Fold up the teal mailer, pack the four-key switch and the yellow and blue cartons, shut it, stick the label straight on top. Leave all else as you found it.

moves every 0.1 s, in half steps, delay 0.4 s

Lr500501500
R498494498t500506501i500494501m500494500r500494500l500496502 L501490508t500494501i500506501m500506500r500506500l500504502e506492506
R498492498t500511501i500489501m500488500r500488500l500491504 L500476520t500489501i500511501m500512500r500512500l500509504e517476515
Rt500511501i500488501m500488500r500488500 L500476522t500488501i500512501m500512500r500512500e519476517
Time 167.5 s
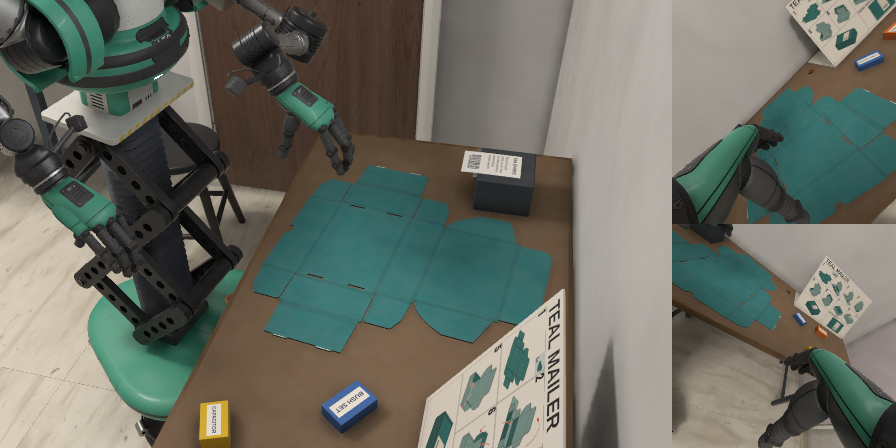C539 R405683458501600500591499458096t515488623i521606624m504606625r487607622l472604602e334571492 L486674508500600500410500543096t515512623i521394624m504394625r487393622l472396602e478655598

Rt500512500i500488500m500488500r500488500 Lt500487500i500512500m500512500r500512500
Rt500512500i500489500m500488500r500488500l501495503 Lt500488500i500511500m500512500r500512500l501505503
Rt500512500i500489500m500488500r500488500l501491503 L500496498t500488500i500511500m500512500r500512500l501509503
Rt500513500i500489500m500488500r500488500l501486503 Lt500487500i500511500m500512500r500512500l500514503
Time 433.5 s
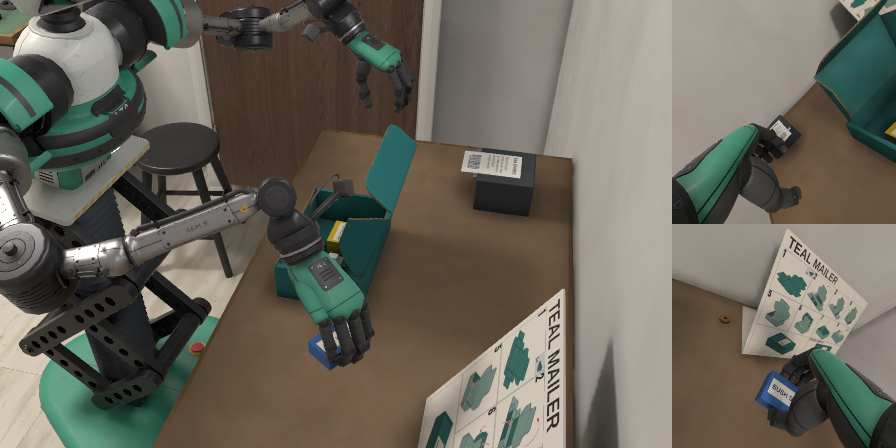C539 R495681414500600499570499428041t515518624i521574625m503574625r487574621l473570609e395651412 L520670551512599493414514549050t515486625i521420625m504420625r487420622l473418609e448664627

R441488591502480502500
R453490594502480502500
R467492597500480502500t499518497m501494499
R484496600500482502500e541504517
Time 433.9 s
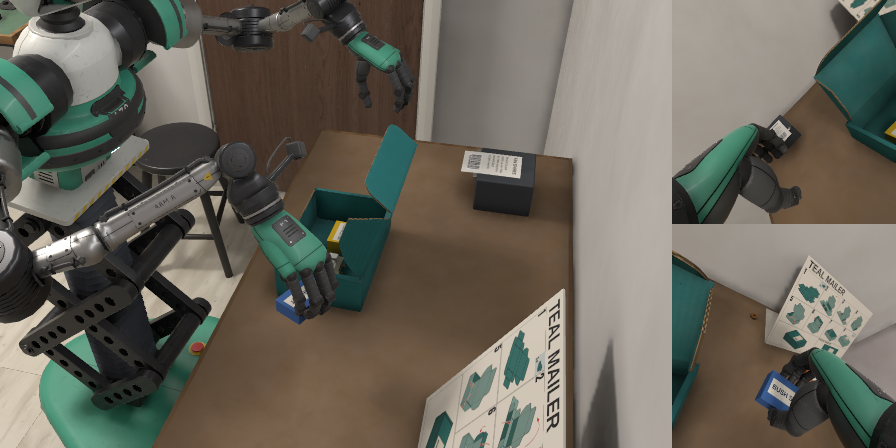C539 R482678433501600499580499439041t515518624i521574625m503574625r487574621l473570609e389651408 L519670551512599493414514549050t515486625i521420625m504420625r487420622l473418609e448664627

R500500600502484502500e556506528
R512502603502486500500e567510539
R520504607500486500500e574510548
R524504606500486500500e575508556
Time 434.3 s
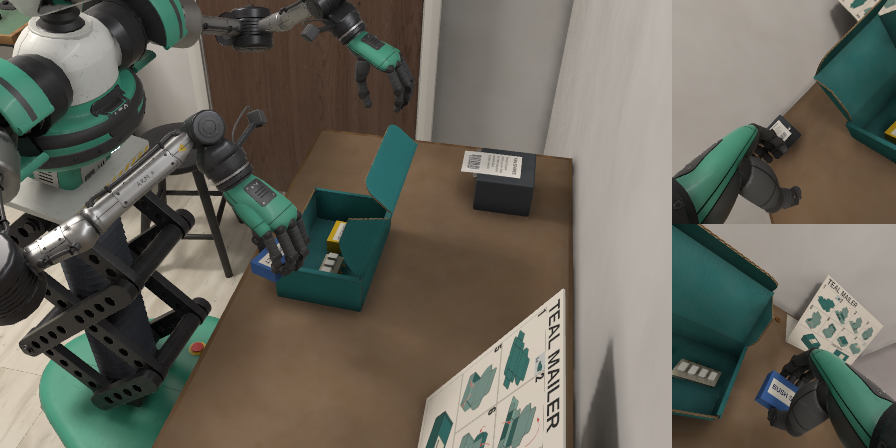C539 R473676453500600499587499451041t515518624i521574625m504574625r487574621l473570609e393652410 L519670551512599493414514549050t515486625i521420625m504420625r487420622l473418609e448664627

R526504604500486500500e571506561
R526504606500486500500e567504563
R528506602500486500500e561502565
R537512583502488500500e547504559
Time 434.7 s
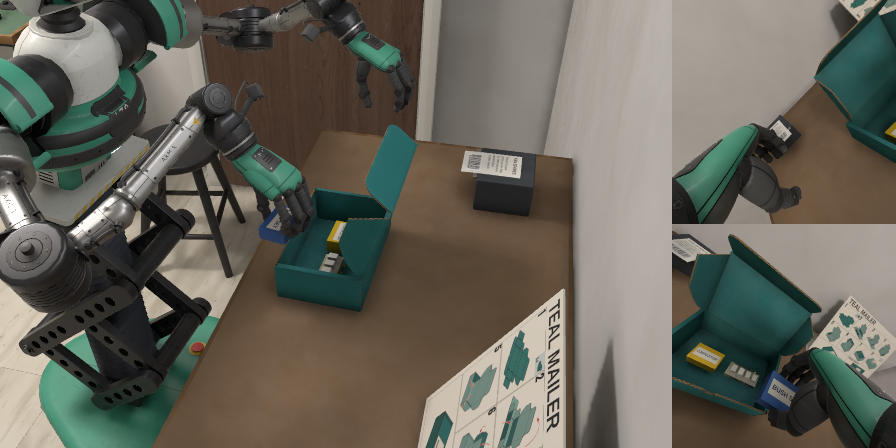C539 R476677475500600499592500461041t514518624i521573625m504574626r487574621l473570609e408654420 L519670551512599493414514549050t515486625i521420625m504420625r487420622l473418609e448664627

R550518556502492498500e534502548
R570530519e521502533
R578536492500498498500
R553526486
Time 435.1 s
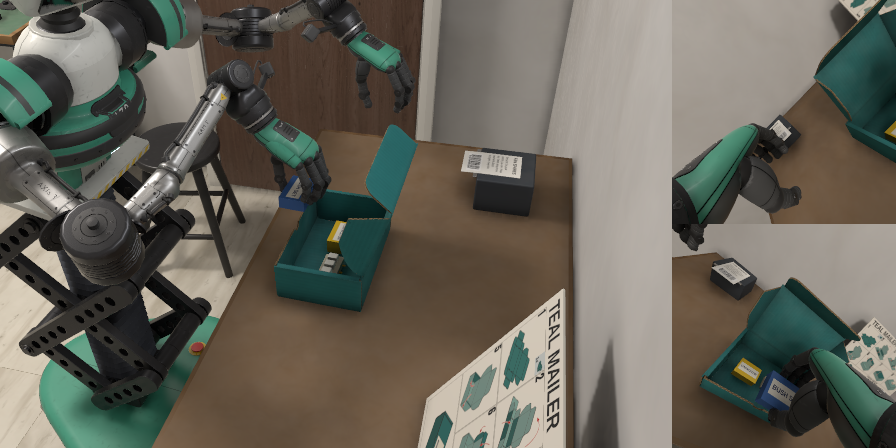C539 R483678497499600499596501471041t514518624i521573625m504574626r487574621l473570609e421654434 L519670551512599493414514549050t515486625i521420625m504420625r487420622l473418609e448664627

R519510490
hold
hold
R502524498
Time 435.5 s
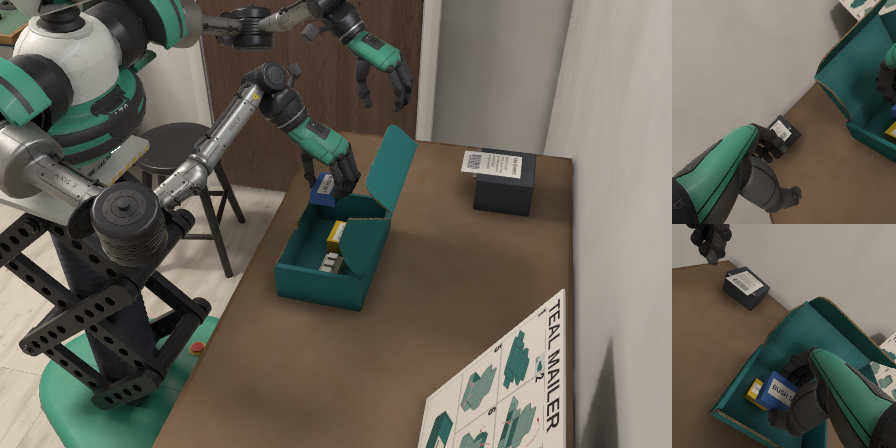C539 R497684501499600499596500473041t514518624i521573625m504574626r487574621l473570609e424655440 L519670551512599493414514549050t515486625i521420625m504420625r487420622l473418609e448664628

R506550498
R508560497t501518496i499490498r501499500
R506556498
R502546498
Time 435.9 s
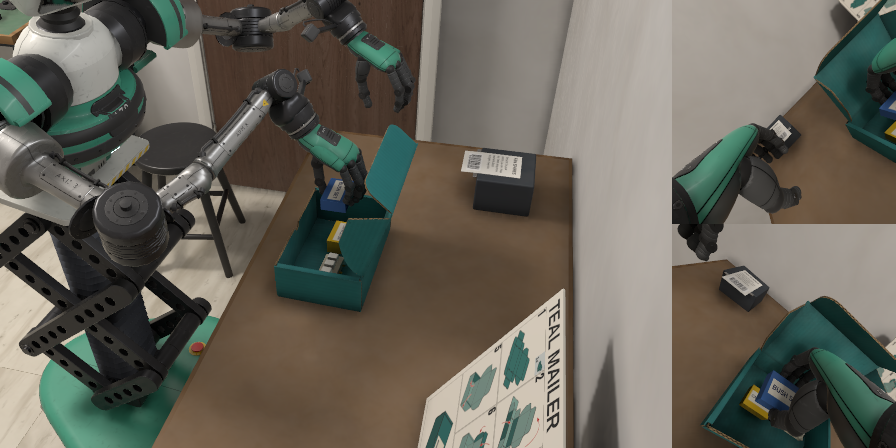C539 R498685500500600500596500474041t514518624i521573625m504574626r487574621l473570609e424656440 L519669551512599493414514549050t515486625i521420625m504420625r487420622l473418609e448664628

R500536498
R500528498
R500520500
R500510500
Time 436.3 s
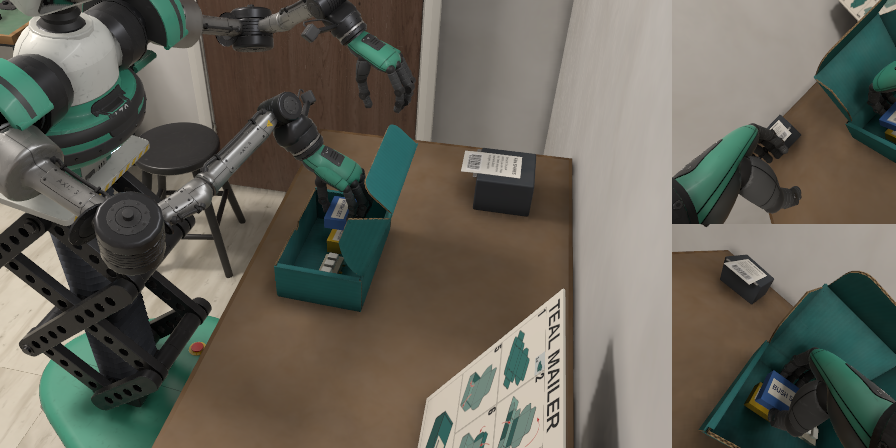C539 R499698500500600500596500474041t515518624i521574625m504574626r488574622l473570609e422661440 L520670551512599493414514549050t515486625i521420625m504420625r487420622l473418609e448664628

hold
hold
R500500500t501513498i500493499m500496499
Rt500505500i500497500m500498500r500499500
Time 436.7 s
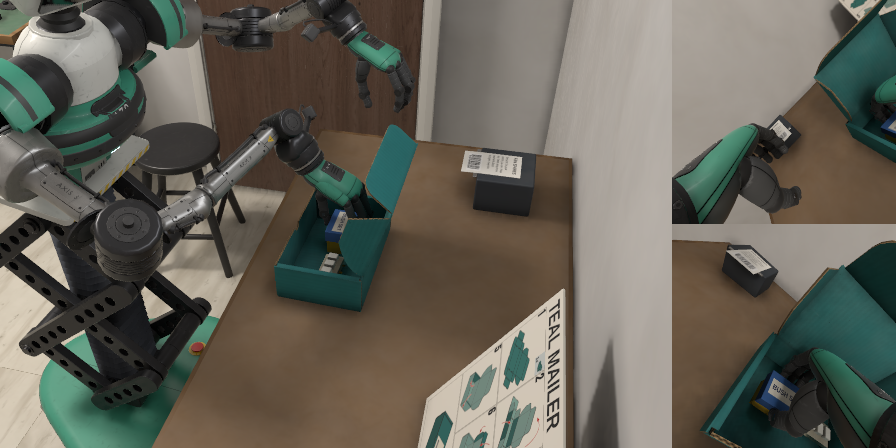C539 R500703499500600500596500473041t515518624i521574625m504574626r488574622l473570609e421663440 L519670551512599493414514549050t515486625i521420625m504420625r487420622l473418609e448664628

Rt500499500i500501500m500501500r500501500l500501500
Rt500499500i500501500r500502500l500502500
Rt500499500i500502500m500502500r500503500l500503500
Rt500498500i500502500m500503500r500503500l500503500
Rt500495500i500506500m500506500r500505500l500507500
Ri500506500m500506500r500505500l500509500
Rt500497500l500508500
Rl500505500
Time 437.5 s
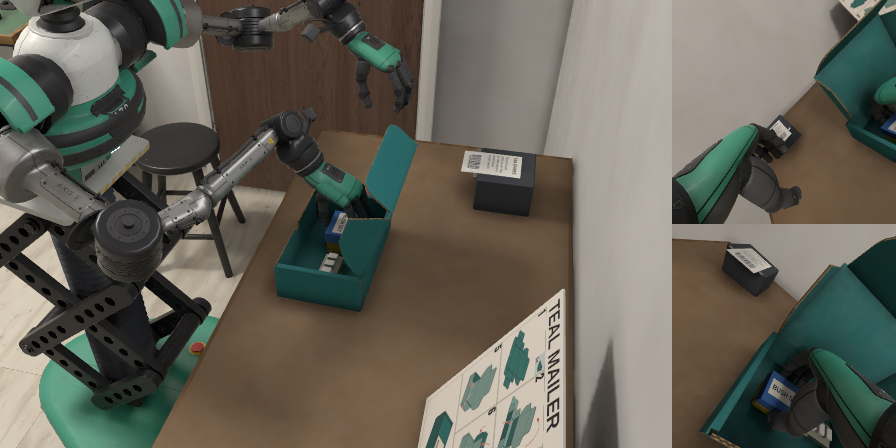C539 R500703499500600500596500473045t515515624i521576626m504576626r488577622l473572609e421663440 L519670551512599493414514549050t515486625i521420625m504420625r487420622l473418609e448664628

Rt500501500l499504500
hold
hold
hold
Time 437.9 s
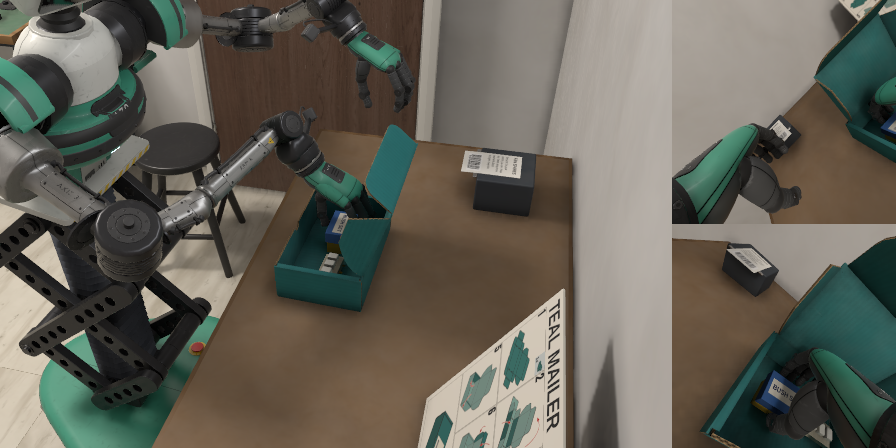C539 R500703499500600500596500473056t515511624i521582626m504582626r488582622l473582609e421663440 L519670551512599493414514549050t515486625i521420625m504420625r487420622l473418609e448664628

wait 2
R500496500e502492498
R500476500e506484496
R500454500
R498440500
R492434501
R474436506
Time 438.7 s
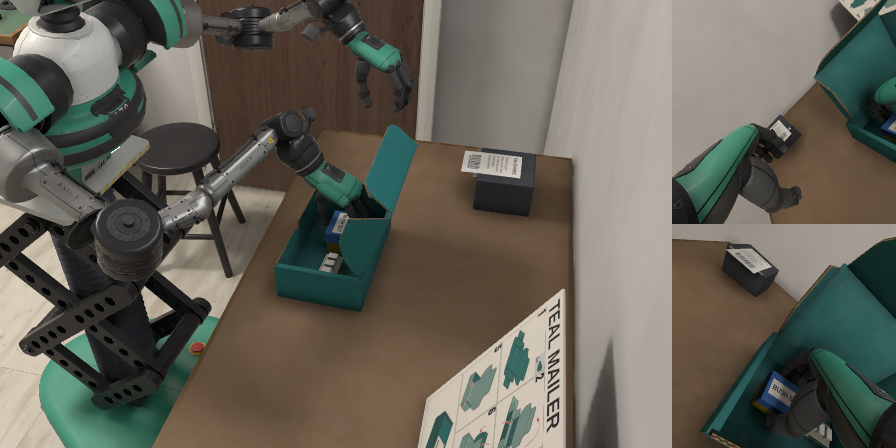C539 R500701499500600500596500473055t515512624i521582626m504582626r488582622l472585609e422662440 L519670551512599493414514549050t515486625i521420625m504420625r487420622l473418609e448664627

R457440511
R441448517e499482490
R435456517e499484490
R457474511
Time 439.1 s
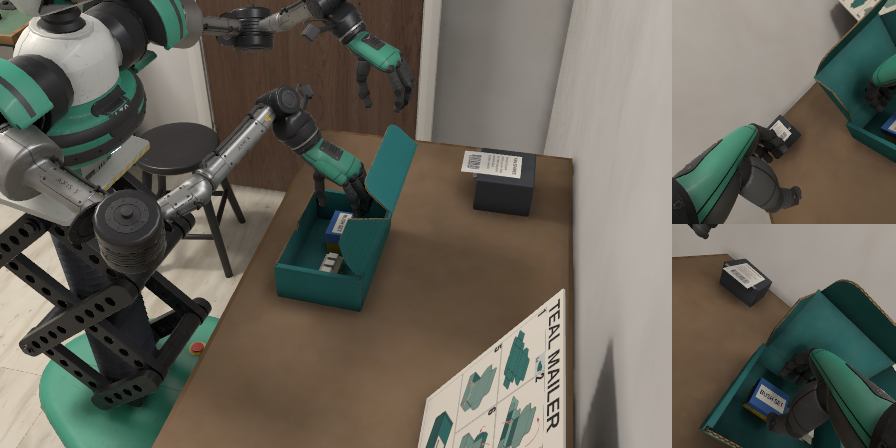C539 R497688500501600500596499473055t515512624i521582626m504582626r488582622l472585609e423657439 L520670551512599493414514549050t515486625i521420625m504420625r487420622l473418609e448664627

R484492505
hold
hold
R489514493497500492500t500503500i500497500m500496500r500497500l500497500 L507482483500516500500t500497499i500502500m500502500r500503500l500502500
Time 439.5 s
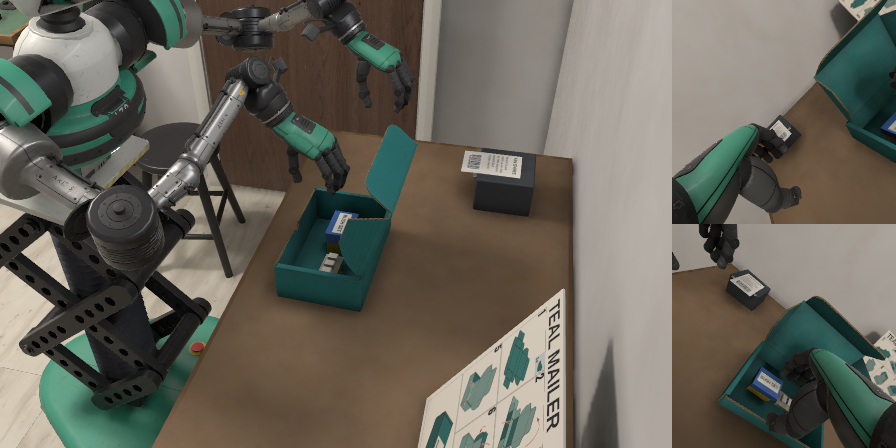C539 R486679503501600500596499473055t515512624i521582626m504582626r488582622l472585609e423655437 L519670551512599493414514549050t515486625i521420625m504420625r487420622l473418609e448664627

R477526486494500480500t500509500i500492500m500491500r500492500l500491500 L513464465500530498500t500495499i500505500m500504500r500505500l500504500
R473532482494500476500t500512500i500488500m500487500r500488500l500488500 L517458457498536498500t500495500m500504500r500505500l500504500
R477532484496500478500t500511500i500488500m500487500r500488500l500488500 L517460457498538498500t500496500i500504500m500504500r500506500l500504500
R479530488497500482500t500510500i500488500m500488500r500488500l500489500 L519460458498538498500t500497500i500504500m500504500r500506500l500504500
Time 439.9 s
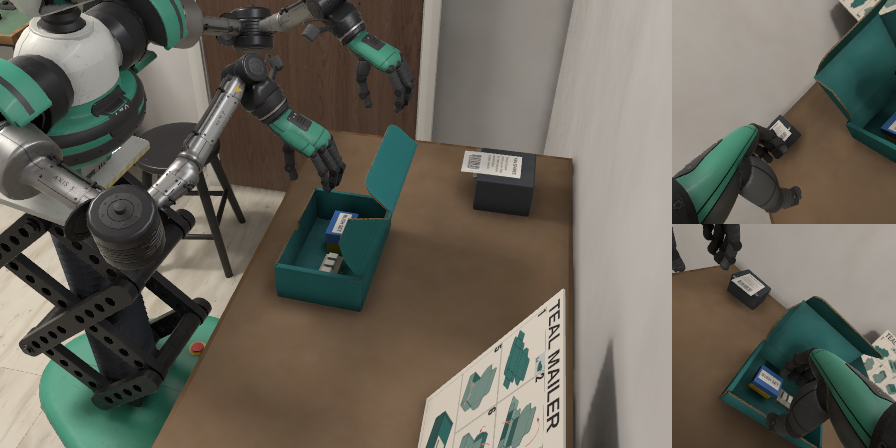C539 R485680503503600499596497474054t515512624i521581626m504582626r488582622l472584609e422655436 L520668550512599492416514552050t515485625i521421625m504421625r487421622l473418609e449664626

R483528491495500486500t500509500i500494500m500494499r500495500l500495500 L519460458498536498500t500497500i500504500m500504500r500506500l500504500
R490526495497500490500t500504500i500495500m500496499r500495500l500496500 L517460457498536498500t500497500i500504500m500504500r500506500l500504500
R494526496t501500500r500498500l500498500 L516464453498536498500t500497500i500504500m500504500r500506500l500504500
R496524498500500498500t501504499i500495499m500498500 L518470442498532498500t500496500i500504500m500504500r500506500l500505500
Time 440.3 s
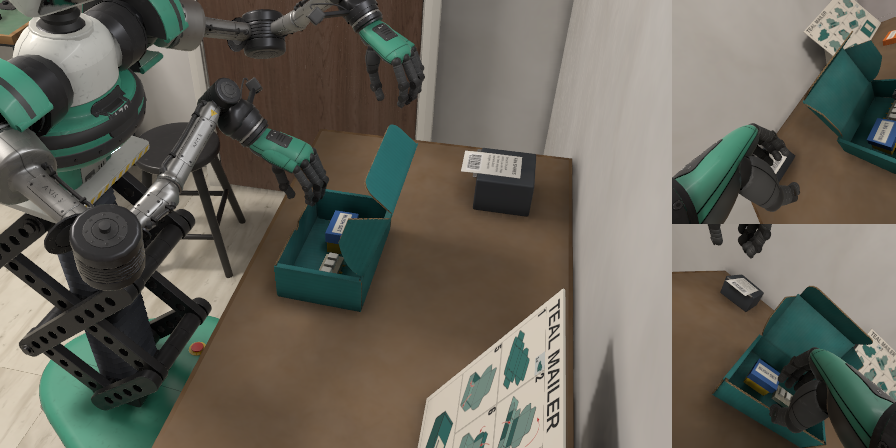C539 R481687499519598495595481474027t515525625i521567626m504566626r488567622l472569609e416660430 L524660541510599488434515573039t515480624i521426625m504426625r487428622l473424609e458663617

R500524500t500502500i500499500m500500501 L519480434498530498500i500504500m500504500r500506500l500505500
R500524500m500501500e498502500 L520490422498528498500t500496500i500504500m500504500r500506500l500505500
R500524500m500501500 L519498412498526498500t499496500i500504500m500504500r500506500l500505500
R500522498i500501500 L519502404498524498500t499496500i500504500m500504500l500505500
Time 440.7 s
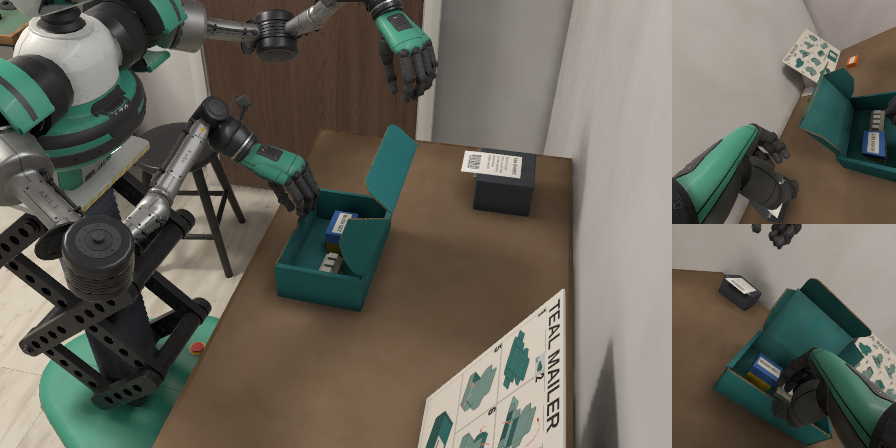C539 R479693498523597494593476474017t515530624i521562626m504562625r488563622l472565609e413662429 L528652530507599485455517588030t515476624i521431625m504431625r487436622l473429609e466659604

R498520500t500503500i500496500m500497500r500497500l500497500 L520506398496522498500t500496500i500504500m500504500l500505500
R498514500t500505500i500494500m500495500r500495500l500495500 L520508396496522498500t500496500i500504500m500504500l499505500
Rt500505500i500494500m500495500r500495500l500495500 L519512402498522498500t500496500i500504500m500504500l500504500
R500500500t500505500i500493500m500495500r500495500l500494500 L510526419498518496500t500496500i500504500m500504500l500503500
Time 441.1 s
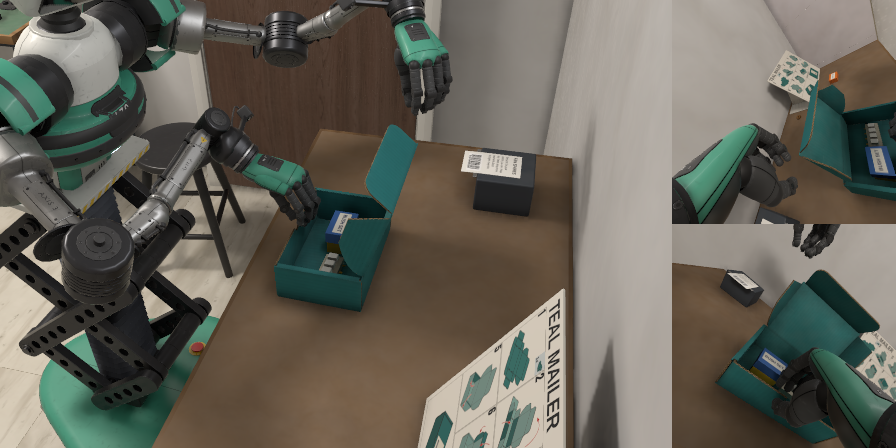C539 R479698498523597493593476474016t515531625i521562626m504563625r488563622l472565609e413663429 L532651512504598482474518595021t515472624i521436625m504436625r487443622l473435609e471653587

R500500500t500505500i500493500m500495500r500495500l500494500 L498544442498512496500t500496500i500504500m500504500
Rt500505500i500498499m500495500r500495500l500494500 L482568475498506498500i500501500m500501500
Rt500505500m500495500r500495500l500496500 L474580498t501492498i500504499m500502500
Rt501512495i499490496m500497498r500494499l500494500 L481556508t500499500i500501500
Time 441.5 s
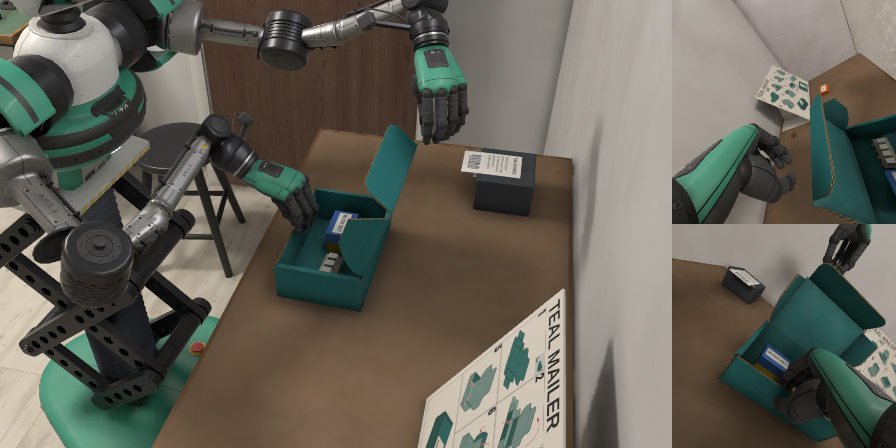C539 R479700498523597493593476474005t515537625i521556626m504557625r488557622l472559609e412664429 L535655491502598480490520597011t515467624i521441625m504441625r487443622l473441609e472645568

Rt503525488i498483494m500494496r500496498l501498499 L490520503t500495498i500503499
Rt505534481i498478491m501492495r501494497l501497499 Lt501489496i500506498m500503498
Rl501498499 Lt502485494i500508497m500504498
Ri500479490m501492496l501499500 L498498502t501490497i500505498m500503499
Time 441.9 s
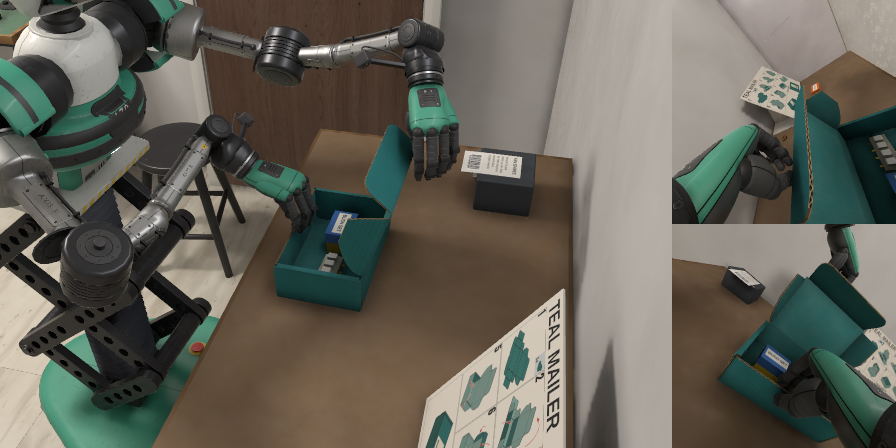C539 R479700498523597493593476474000t515539625i521554626m504554626r487553623l472553610e412664429 L531669488502598479492521598002t516461623i521445625m504443625r487443622l473441609e470655570

Rl501499500 L483494509t500500501i500501500m500499501
Ri498479490 L465492517500502500500t500505502i499500500m500498501
L453490520t500509503i500498501m500497501e495524540
L451492518t500509503
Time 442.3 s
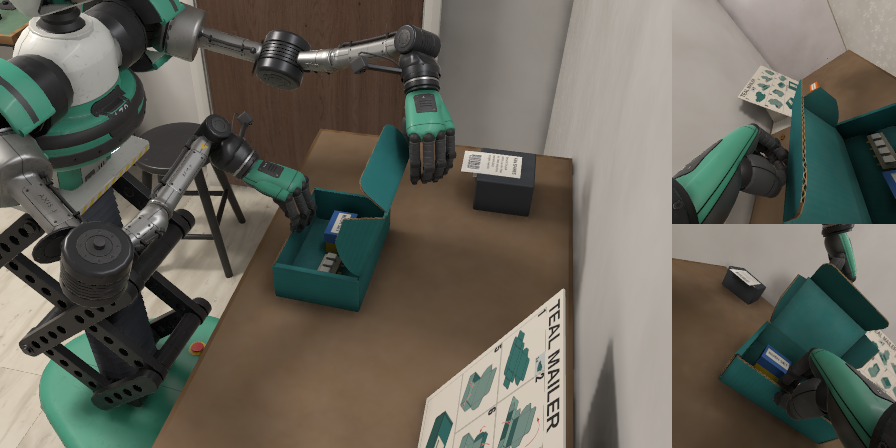C539 R479700498523597493594476474000t515540624i521552626m505553625r488552622l472552609e412664429 L531669488502598479492521598000t515455621i521446624m504447624r487443622l473441609e470656570

L453494516500500502500t500508503
L453494514t501505501i500499500
L453496514
L455500514t501501500
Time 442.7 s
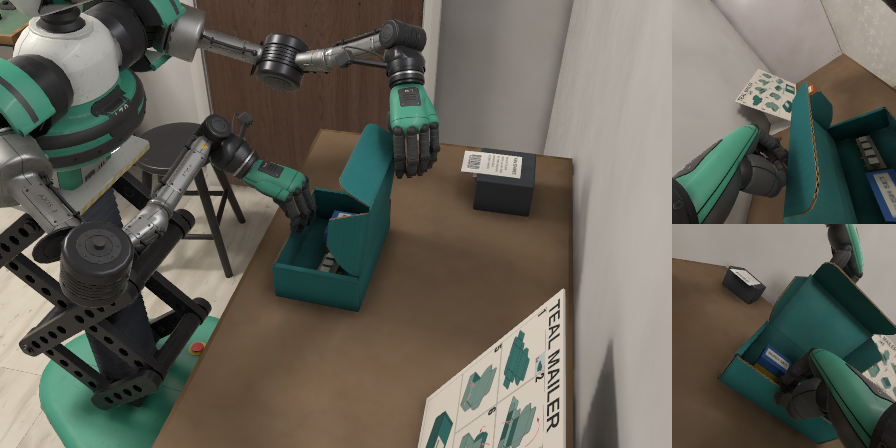C539 R479700498523597493594476474000t515540624i521552626m505553625r488552622l472552609e412664429 L522667492502598479493521598003t515462624i521445625m504444625r487443622l473441609e469661578

L471502508t501500500
Lt501499499
Lt501498499
hold
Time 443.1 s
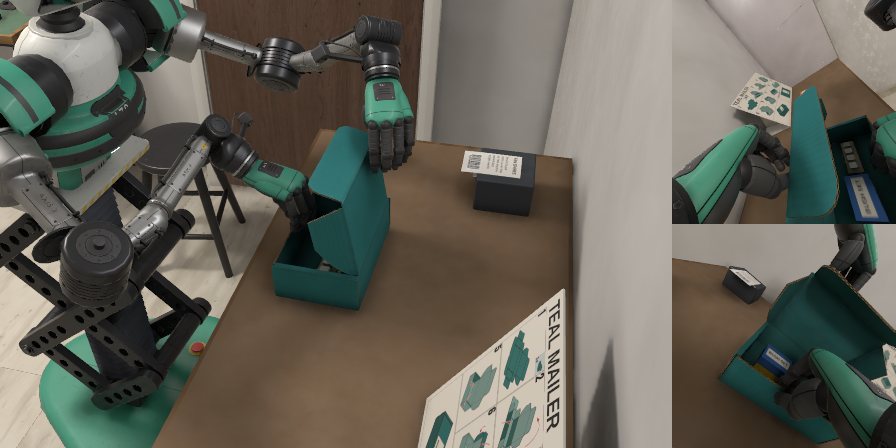C539 R479700498523597493594476474000t515540624i520552626m505553625r488552622l472552609e412664429 L512666495502598479493521598008t515466625i521444625m504443625r487443622l473441609e467666584

Lt501498500
hold
L500498500
L500496500
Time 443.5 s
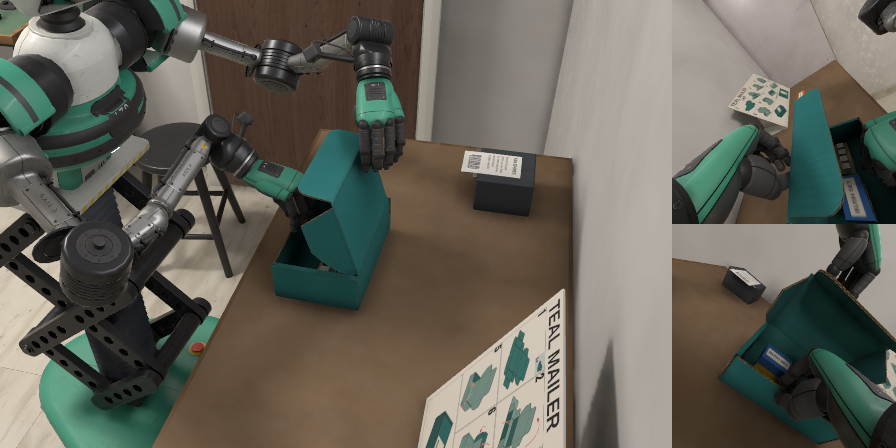C539 R479700498523597493594476474000t515540624i520552626m505553625r488552622l472552609e412664429 L511667495501598479493521598005t515464624i521444625m504443625r487443622l473441609e467666585

Lt500499500
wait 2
L490502503
Rm500493496l500498499 L480504506
L476506506500502500500
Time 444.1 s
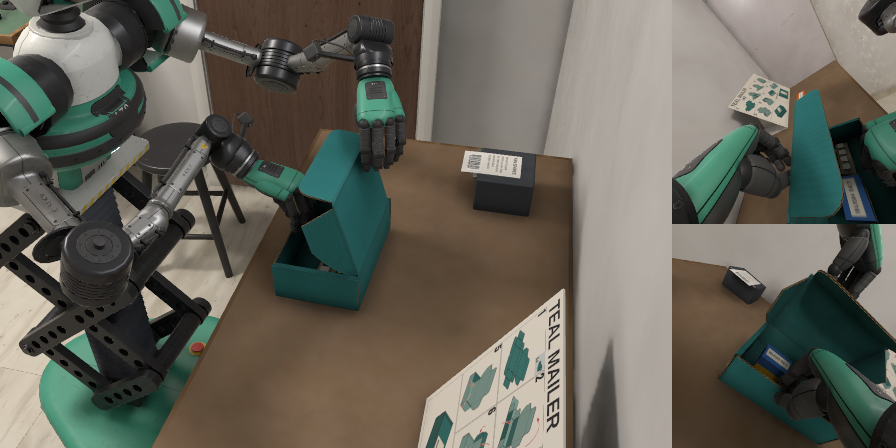C539 R479700498523597493594476474000t515540624i520552626m505553625r488552622l472552609e412664429 L511666495501598479493521598004t515462624i521444625m504443625r487443622l473441609e467666585

L478506506
L478508506
L478510506
Ri499481491m500494497 L484512503t504503501
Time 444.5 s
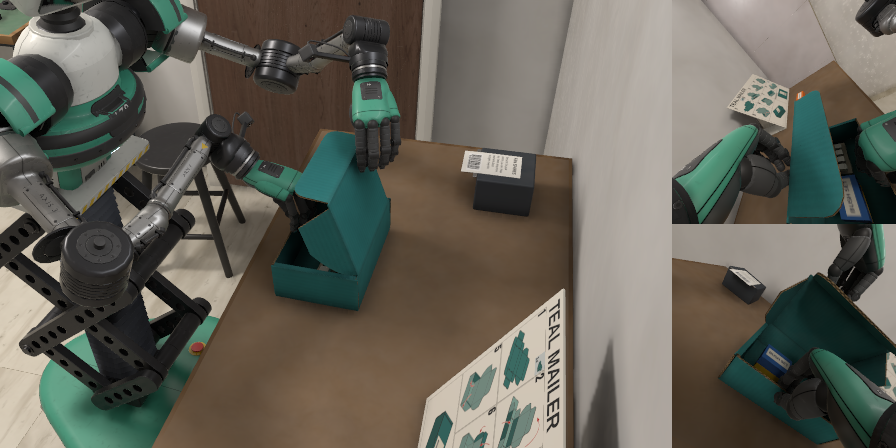C539 R479700498523597493594476474000t515540624i520552626m504553625r488552622l472551609e412664429 L508667496502598479494521598003t514462624i521444625m504443625r487443622l473441609e466668586

Lt504504501i500501500
Lt505505501
hold
L500508500t506509502i500498500m500497500r500497500l500497500
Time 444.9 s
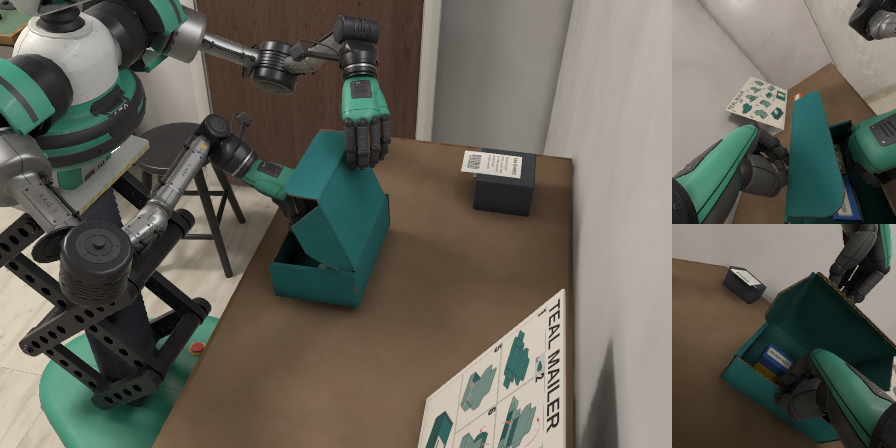C539 R479700499523597493594476474000t515540624i520551626m504552624r488551621l472551609e412664429 L504667497502598479494521598001t513460623i521443625m504443625r487443622l473441609e465669589

L514502497t506516502i500491500m500491500r500492500l500493500
L530496494t506525501i500484499m500487500r500486500l499487500
L542494497t505531499i500482500m500486500r500483500l500483500
L548494504t503529497i500485500m500485500l500485500
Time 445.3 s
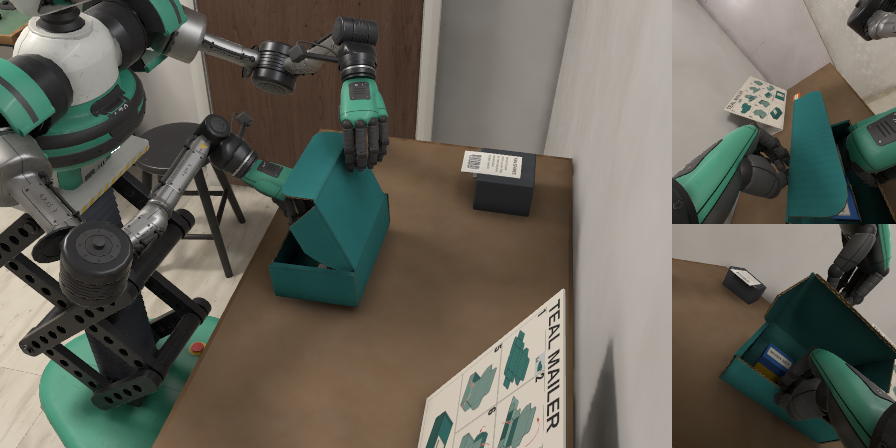C539 R479700499523597494594476474000t515540624i520551626m503552624r488551621l472551609e412664429 L505668497502598479494521598002t514460623i521443625m504443625r487443622l473441609e465669589

L547496506t501521497r500490500l500490500
L545496507498500502500t500512498l500495500
L539498511499498508500t496506499i500497500m500496500r500495500l500496500
L533498513499498514500t499501500
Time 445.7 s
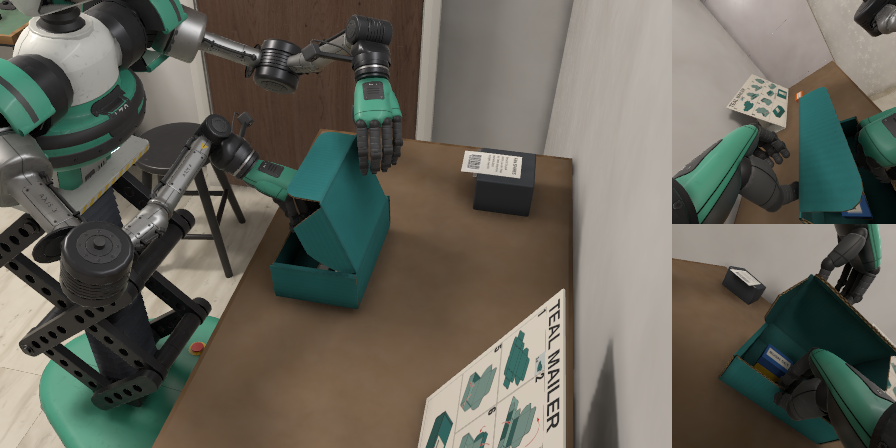C539 R479700498523597493594476474000t515540624i520552626m503552625r488551621l472551609e412664429 L513667497501598480494520598050t519490624i521424625m504427625r487425622l473423610e467666585

L525500518499500518500t498491502
L518504521500500524500t497487502
L512506523500498530500t498488502
Rt503533483i499480491l499500500 L510506523498498532500
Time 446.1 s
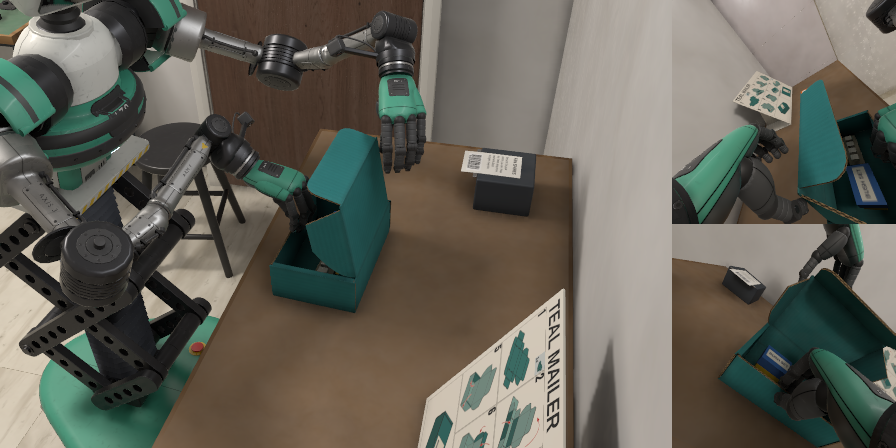C539 R479700498523597493594476474000t515540624i520552626m503552625r488551621l472551609e412664429 L521666499495598479492521597068t517502622i521419625m504419625r487419622l473416610e469662582

L510506525499498534500
L508508525499498534500
L508508525499498534500
L508508525499498534500
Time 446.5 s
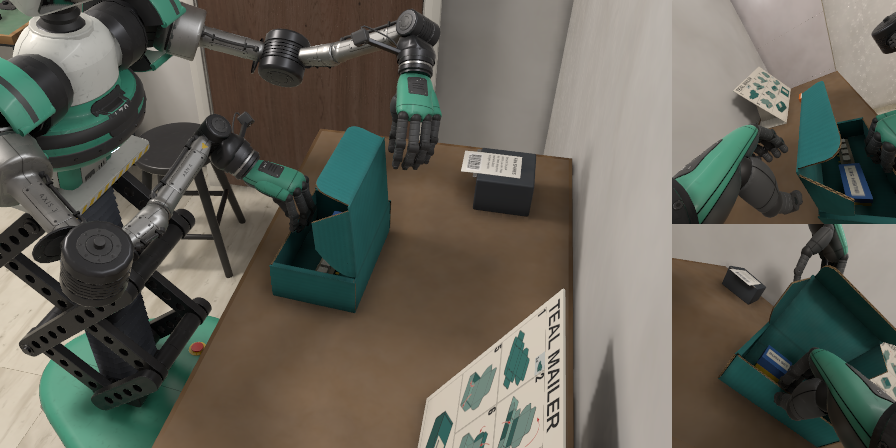C539 R479700498523597493594476474000t515540624i520552626m503553625r488551621l472551609e412664429 L523667503475594478488520597055t515489624i521419625m504419625r487418622l473416609e470658579

L508508525499500534500
L506508524498498532500t500501500i500498500m500498500r500498500l500499500
Rl501499500 L499506518498486522500
L493506513495472514500
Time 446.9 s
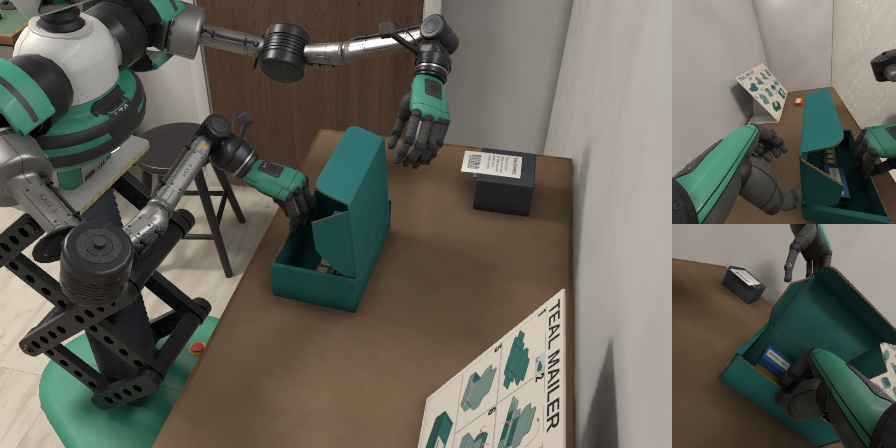C539 R479700498523597493594476474000t515540624i521552626m503553625r488551621l471551609e412664429 L524669509452584476482517597054t515488624i521419625m504419625r487418622l473416609e471653575

L489506513493466511500
L489504513493464511500e471572568
L489504511493466511500e469560565
L487502509493466511500e466556557
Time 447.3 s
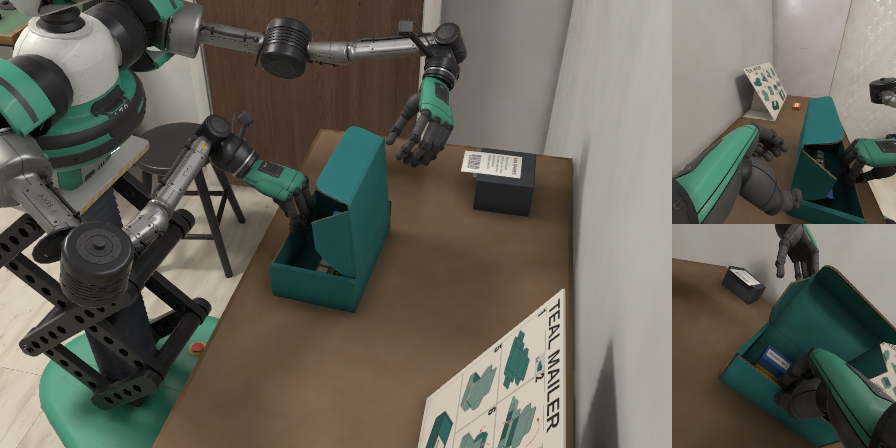C539 R479700498523597493594476474000t515540624i521552626m503553625r488551621l472551609e412664429 L524670512440574468469516594057t515489624i521417625m504417625r487417622l473415609e470656578

L489504509493466511500
L489502509493468509500
L492502507496480506500
hold
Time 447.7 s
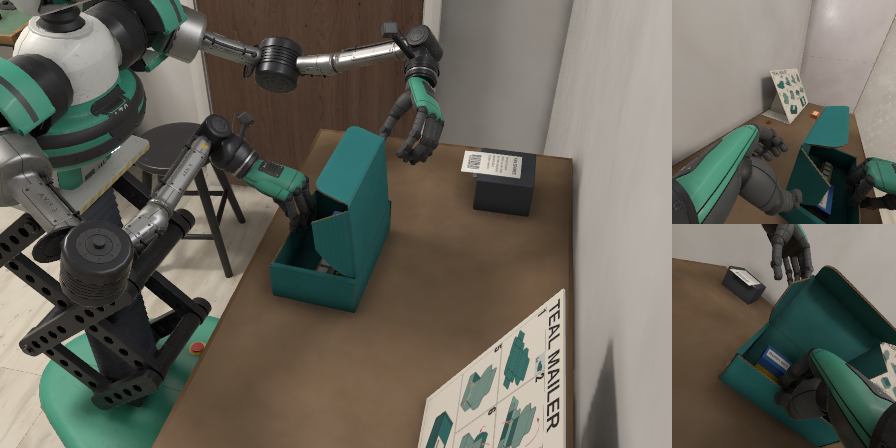C539 R479700498523597493594476474000t515540624i521552626m503553625r488551621l472551609e412664429 L522671514446567450445517582057t515489624i521417625m504417625r487417622l473415609e464671591

hold
hold
hold
hold
